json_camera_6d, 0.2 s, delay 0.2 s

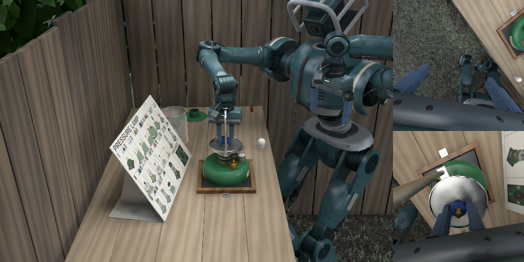R 102 31 1532, 4 89 45, -97 -7 22, 29. L 394 -54 1289, 4 89 45, -55 -36 75, 110. Base. Camera 881, -4 -89 -45
{"right": {"position": [0.102, 0.031, 1.532], "rotation": [-0.224, 0.451, -0.864, -0.974, -0.067, 0.218], "gripper": 0.029}, "left": {"position": [0.394, -0.054, 1.289], "rotation": [-0.834, 0.279, -0.476, -0.550, -0.357, 0.755], "gripper": 0.110}, "base": [0.000, 0.000, 0.000]}

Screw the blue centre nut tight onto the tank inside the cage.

{"right": {"position": [0.102, 0.031, 1.532], "rotation": [-0.839, 0.278, -0.467, -0.542, -0.360, 0.759], "gripper": 0.022}, "left": {"position": [0.394, -0.054, 1.289], "rotation": [-0.834, 0.279, -0.476, -0.550, -0.357, 0.755], "gripper": 0.110}, "base": [0.000, 0.000, 0.000]}
